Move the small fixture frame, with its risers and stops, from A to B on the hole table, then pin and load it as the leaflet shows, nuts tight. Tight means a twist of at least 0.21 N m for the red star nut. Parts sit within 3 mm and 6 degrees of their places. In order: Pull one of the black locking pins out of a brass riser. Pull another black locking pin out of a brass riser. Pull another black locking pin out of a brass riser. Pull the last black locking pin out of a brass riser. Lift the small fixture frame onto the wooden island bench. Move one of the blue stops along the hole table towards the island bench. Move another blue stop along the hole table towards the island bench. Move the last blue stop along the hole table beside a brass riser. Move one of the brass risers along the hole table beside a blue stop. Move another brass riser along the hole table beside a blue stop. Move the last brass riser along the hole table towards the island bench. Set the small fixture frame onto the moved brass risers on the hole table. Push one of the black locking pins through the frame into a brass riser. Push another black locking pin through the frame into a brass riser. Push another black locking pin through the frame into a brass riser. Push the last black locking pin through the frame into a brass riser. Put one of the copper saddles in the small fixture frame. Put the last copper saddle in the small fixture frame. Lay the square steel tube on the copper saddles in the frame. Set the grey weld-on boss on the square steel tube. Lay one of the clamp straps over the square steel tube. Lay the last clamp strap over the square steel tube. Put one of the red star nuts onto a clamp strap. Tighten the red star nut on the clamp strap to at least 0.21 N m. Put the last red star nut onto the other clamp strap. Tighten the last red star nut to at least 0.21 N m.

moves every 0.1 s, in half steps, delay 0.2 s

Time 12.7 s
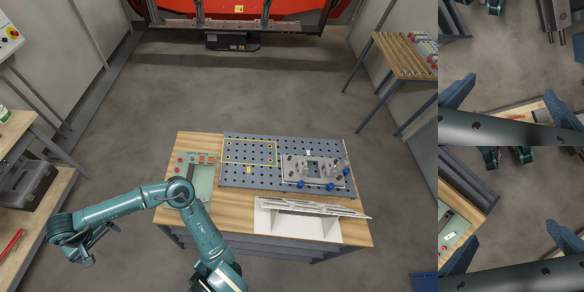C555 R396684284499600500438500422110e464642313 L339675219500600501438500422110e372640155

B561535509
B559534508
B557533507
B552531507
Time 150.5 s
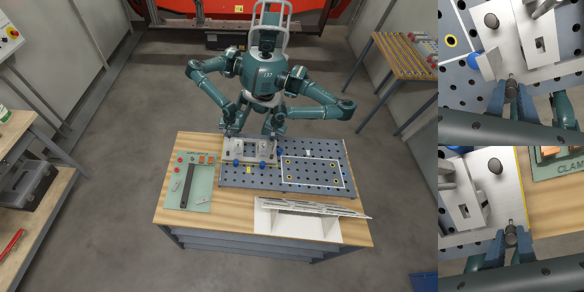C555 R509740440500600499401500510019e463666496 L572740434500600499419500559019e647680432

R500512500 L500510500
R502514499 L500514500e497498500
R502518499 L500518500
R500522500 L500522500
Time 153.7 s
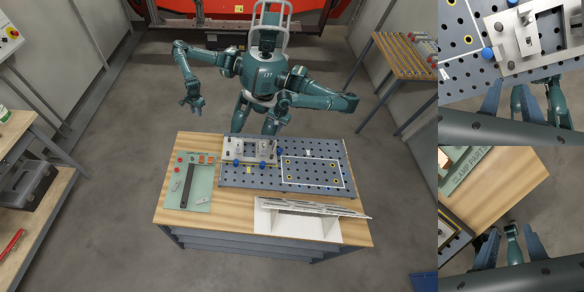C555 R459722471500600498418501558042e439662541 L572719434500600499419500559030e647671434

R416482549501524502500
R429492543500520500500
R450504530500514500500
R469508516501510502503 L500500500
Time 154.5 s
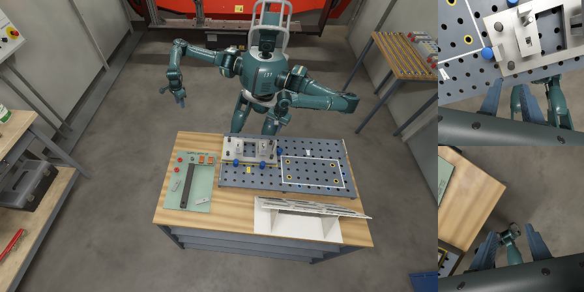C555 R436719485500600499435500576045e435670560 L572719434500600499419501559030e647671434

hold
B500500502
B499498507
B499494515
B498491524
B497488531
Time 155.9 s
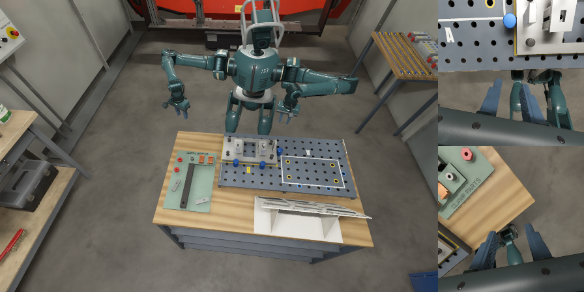C555 R442719459500600499416500554045e422670534 L588719449500600499406501533030e659671467

B495468582
B495468583
B494467585
B494466587
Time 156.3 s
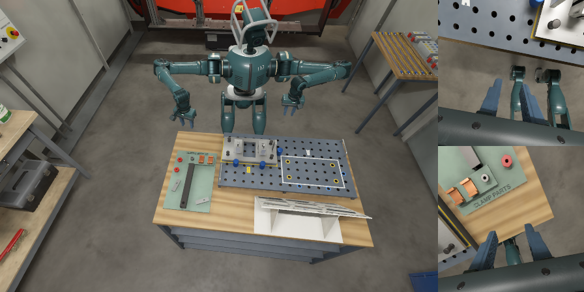C555 R452719440500600499406500533045e415670509 L596719464500600499401501511030e662671497

R498500501 B494466586
B495466585
B495467584
B495468584
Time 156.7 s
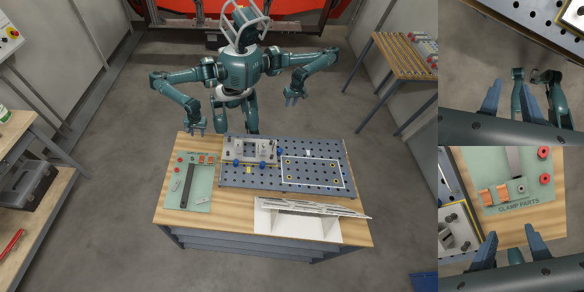C555 R468719424500600499400500509045e415670480 L602719482501600499401501486030e657671530

B495470579
B495471575
B495472571
B495474566
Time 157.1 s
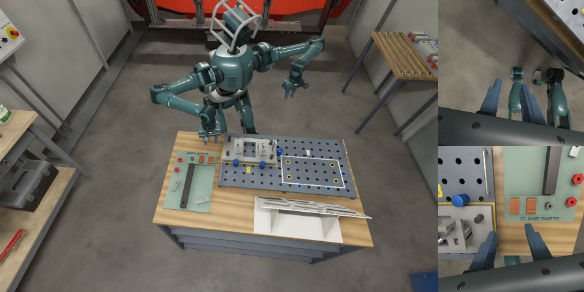C555 R487719411500600499401500485045e422670454 L603719500501600500407500463030e645671560

B496476561
B496479553
B497481547
B497484540
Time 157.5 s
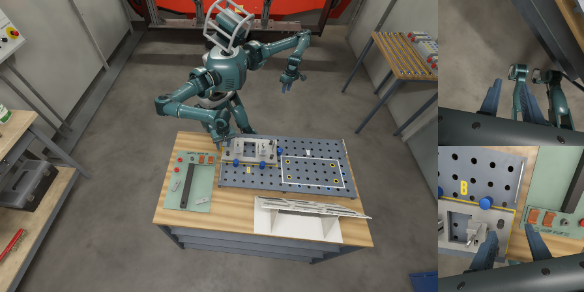C555 R503719405500600499406500467045e432670434 L600719513501600500416501446030e630671581

B497487534
B498491525
B499494517
B499497509
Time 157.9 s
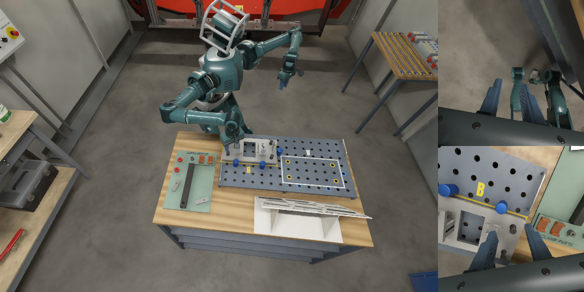C555 R513719402501600499410500456045e440670422 L598719521501600500422501437030e619671592

hold
hold
hold
hold
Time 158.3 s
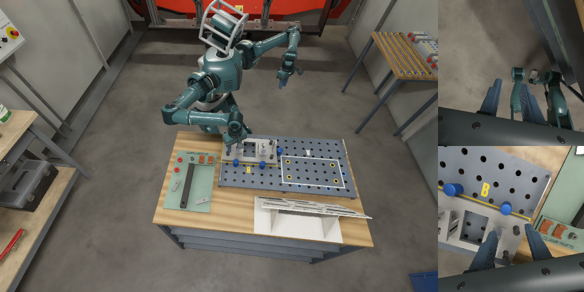C555 R515719402501600499411500454045e442670419 L597719523501600500424501435030e615671596

hold
R497502500
R484510503500506500500
R467520508500512500500
R444532512500520500500
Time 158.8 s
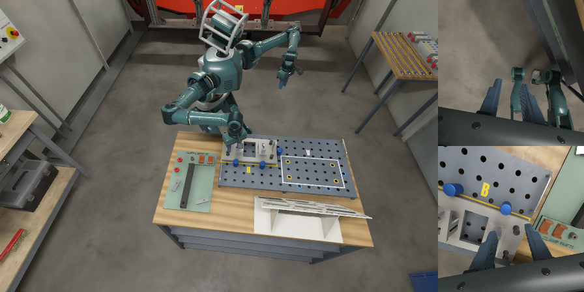C555 R515719402501600499411500454045e442671420 L597719523501600500424501435030e615671595

R428542515500526500500
R421548518500528500500
R415552521501530502500
R416552520501530502500
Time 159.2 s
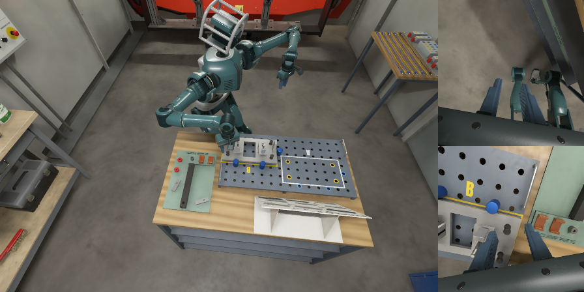C555 R505725404501600499406500466045e432678422 L597719523501600500424501435030e615671595

R415552518500530500500
R418554518500528500500e432570562
R418556518501528502500e441562567
R422558517501528502500e447546570
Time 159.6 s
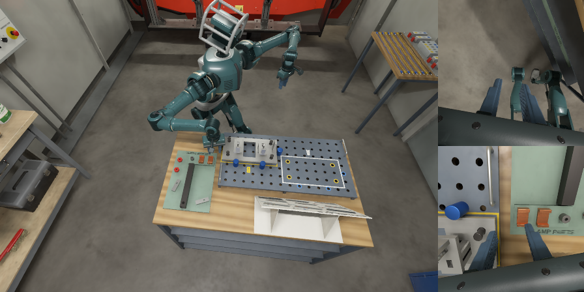C555 R487736408501600499401501487045e416695431 L597719523501600500424500435030e615671595

R437556515500524500500e456528565
R455552510500516500500
R477542504500508500500
R490524501
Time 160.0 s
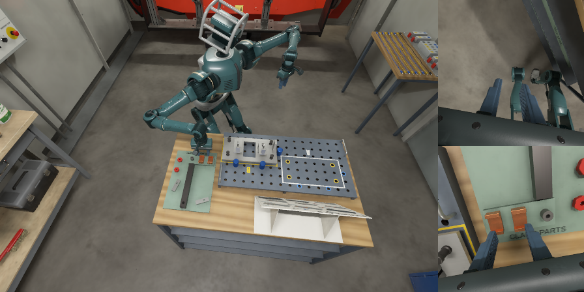C555 R471748412501600500400501507045e405705446 L597719523501600500424501435030e615671595

R497508500
hold
hold
hold
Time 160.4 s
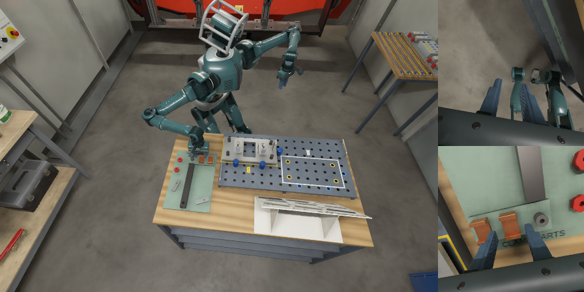C555 R468754413501600500401501511045e403706449 L597719523501600500424501435030e615671595

R500518500
R500536500
R500542500
R500536500e502500499
R500522500e500502500
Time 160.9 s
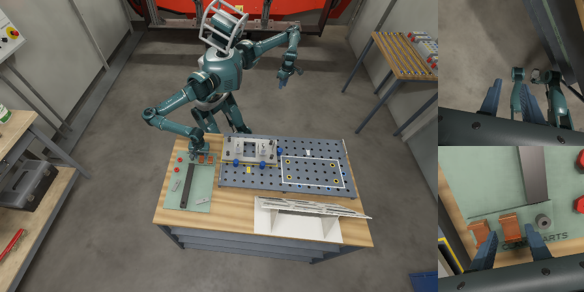C555 R468758413501600500401501510045e402706449 L597719523501600500424501435030e615671595

R500508500e498502501
Re500500500
R501500502500500500460
R500500500500500500460
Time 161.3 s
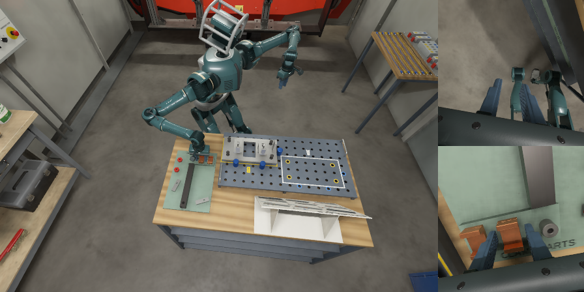C555 R468763413501600500401501510045e402706449 L597719523501600500424501435030e615671595

R500500500500500500461
hold
R500496500
R500476500
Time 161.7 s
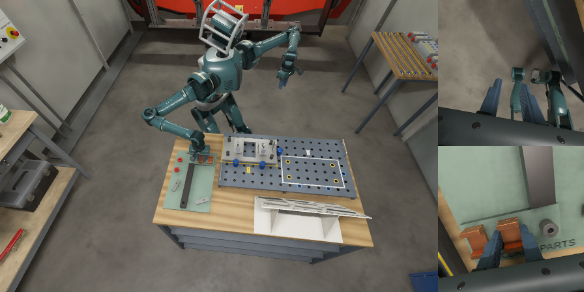C555 R468763413501600500401501510030e402706449 L597719523501600500424501435030e615671595

R503452500
R508424501e506500489
R515406503e514498477
R530396504e526486459
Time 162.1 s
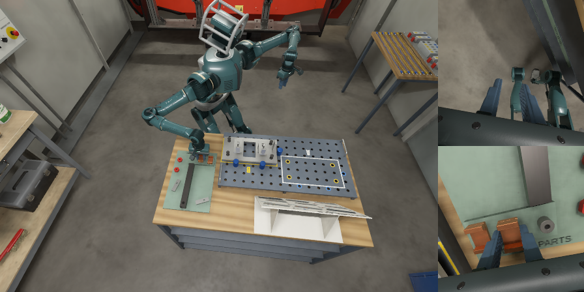C555 R468758413501600500401501511029e402705449 L597719523501600500424501435030e615671595

R546400505e538468443
R565410507e552452431
R577422510
R589436511
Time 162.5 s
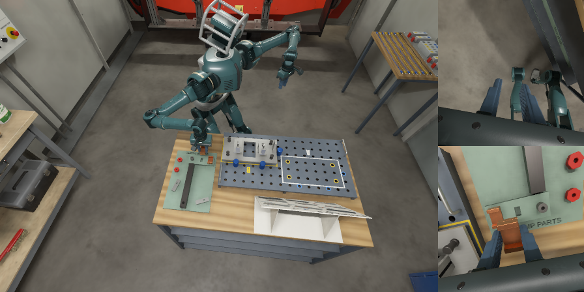C555 R474738413501600499401501510029e407703442 L597719523501600500424501435030e615671595

R597448511500500500500
R604460513
R607470513
R611476512
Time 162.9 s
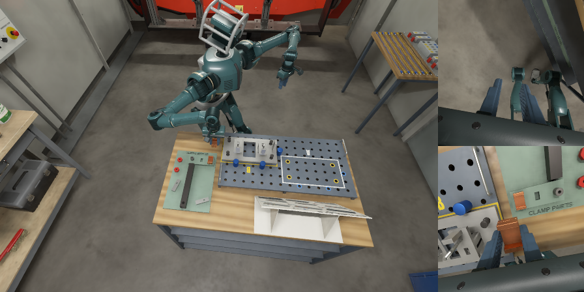C555 R492723415500600500401500511029e421689427 L597719523501600500424501435030e615671595

R608484512e599442470
R611486512e602444477
R612486514
R612486514
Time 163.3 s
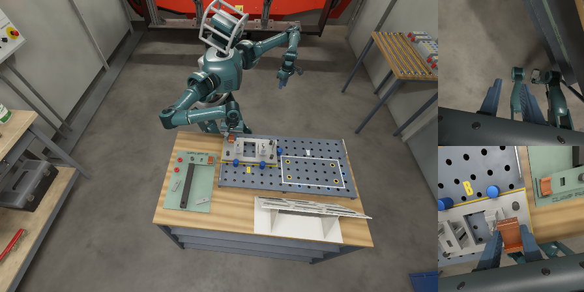C555 R515718418500600500401500511029e441676418 L597719523501600500424501435030e615671595

R611490512
R610502511
R604520510
R584550509
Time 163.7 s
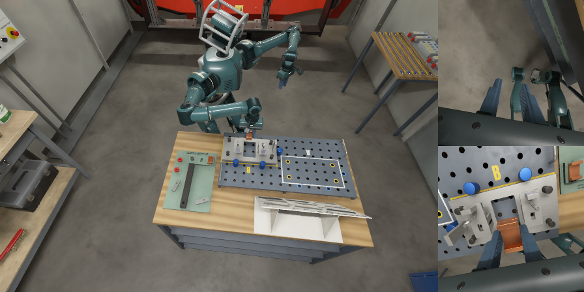C555 R538715421500600500401500511029e464667416 L597719523501600500424501435030e615671595

R558574506499498498500
R527572500
R509556498e509514498
R500542497e503512497
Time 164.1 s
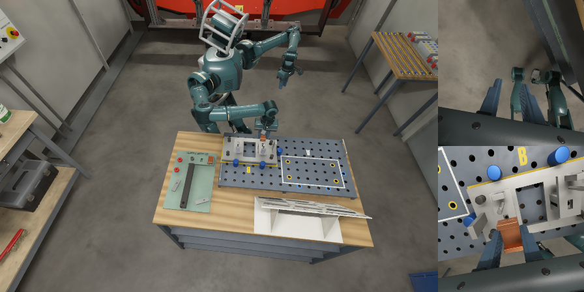C555 R556724423500600499401500510029e482669417 L597719523501600500424501435030e615671595

R499532498e500512497
R499518498
hold
hold
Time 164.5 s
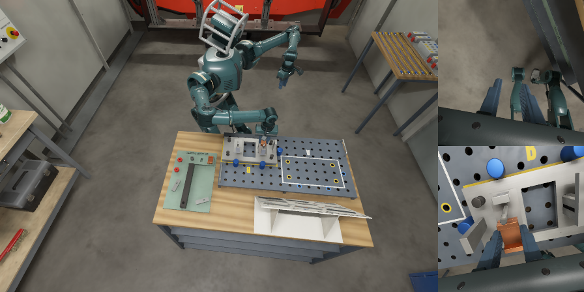C555 R557734422500600499400500510029e483672416 L597719523501600500424501435030e615671595

hold
hold
hold
R499498498
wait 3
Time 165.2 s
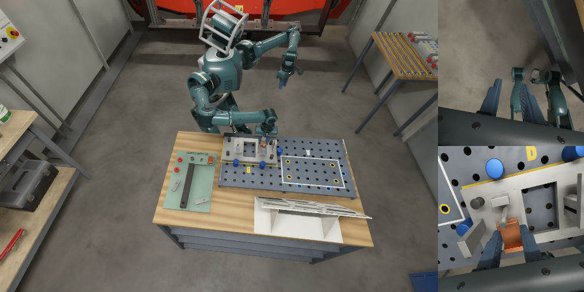C555 R557735422500600499400501510029e483673416 L597719523501600500424501435030e615671595

R500502500
R502504499
R500506500
R501504502
R500504500
R500504500
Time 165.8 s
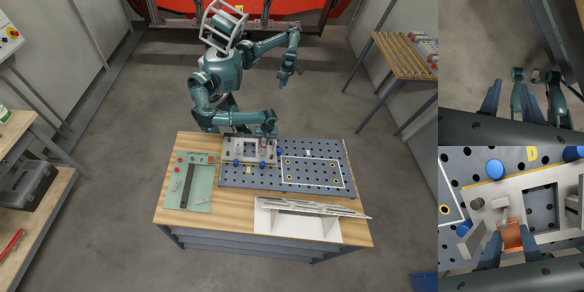C555 R557736422500600499400501510029e483673416 L597719523501600500424501435030e615671595

hold
hold
hold
R500504500
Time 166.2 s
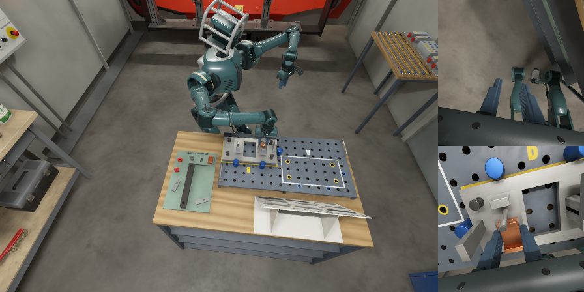C555 R557737422500600499400501510029e483673416 L597719523501600500424501435030e615671595

R500510500
R500510500
hold
hold
R500502500500500500511
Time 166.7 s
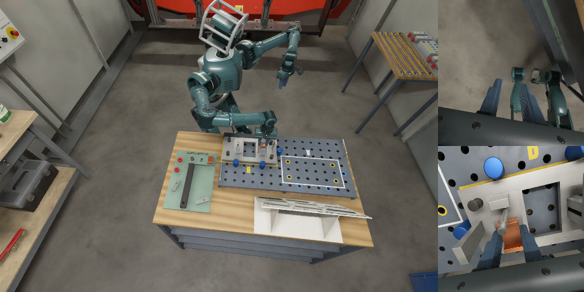C555 R557738422501600499400501510029e483674416 L597719523501600500424501435030e615671595

hold
hold
hold
R500486500
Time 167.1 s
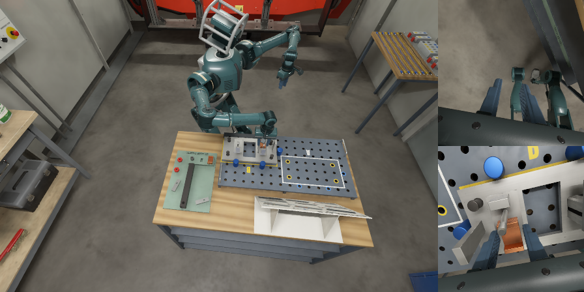C555 R557739422501600499400501510040e483674416 L597719523501600500424501435030e615671595

R497460500
R485432497
R465412493
R438416490
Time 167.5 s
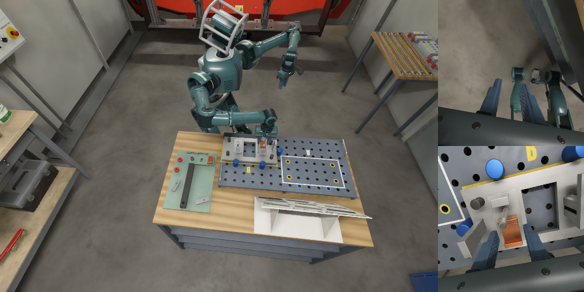C555 R557733422501600499400501510040e483673416 L597719523501600500424501435030e615671595

R414436487
R396462484
R388484484501502502500e393508502
R385500483501502502503e389522506
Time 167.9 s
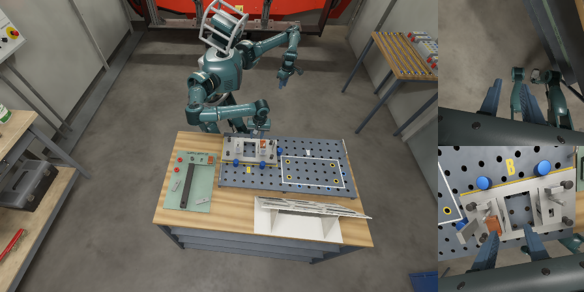C555 R543718420501600499400501510040e470668416 L597719523501600500424500435030e615671595

R388512484
R386520482
R386528482
R391536484
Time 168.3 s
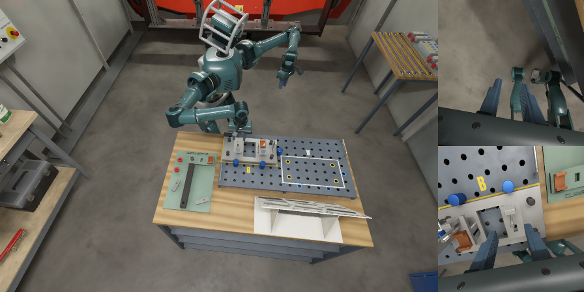C555 R519718417501600500401501511043e448673417 L597719523501600500424500435030e615671595

R393548484
R403560486
R412574487
R427586489
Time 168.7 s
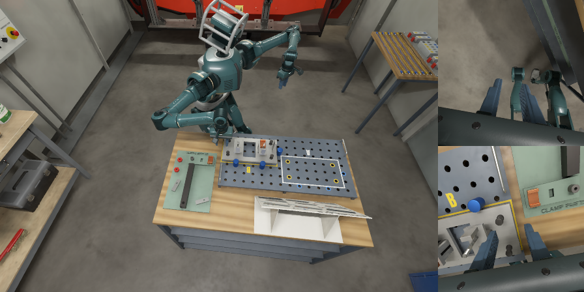C555 R497727413501600500401501511043e426685424 L597719523501600500424500435030e615671596

R447596491e456542544
R466592495
R485574497
R494548500
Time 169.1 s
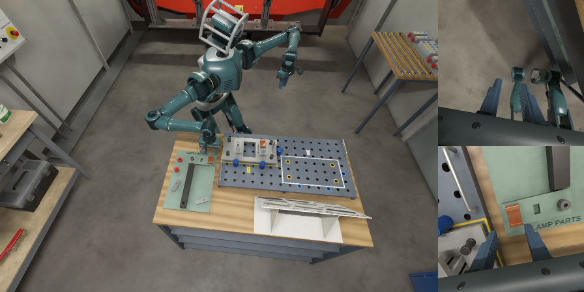C555 R483745411500600500401500511043e413696435 L597719523501600500424501435030e615671596

R499522498
hold
hold
hold
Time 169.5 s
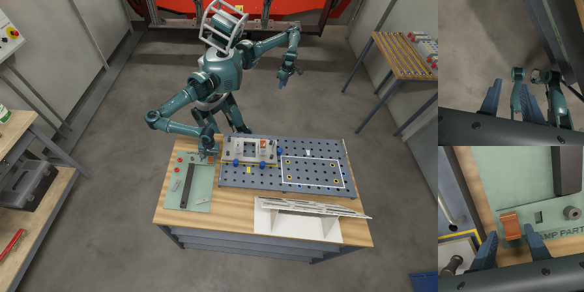C555 R481754411500600500401500510043e411698437 L597719523501600500424501435030e615671595

R500518503
R500534503
R501542502
R502536499
R500522500
